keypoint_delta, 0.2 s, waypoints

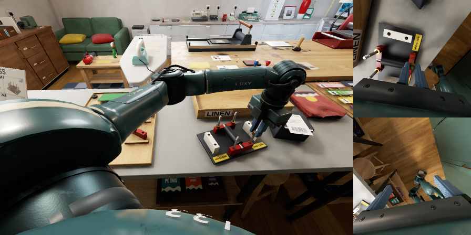R 463 236 -105, -1 100 -1, -16 -1 -99, 110. L 276 381 350, -1 100 0, 33 1 -95, 15. Base. Head 41 42. Camera 1329, 0 67 74, 100 0 0

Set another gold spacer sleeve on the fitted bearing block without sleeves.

R500500500 L500505500499500506502500495 B500500500
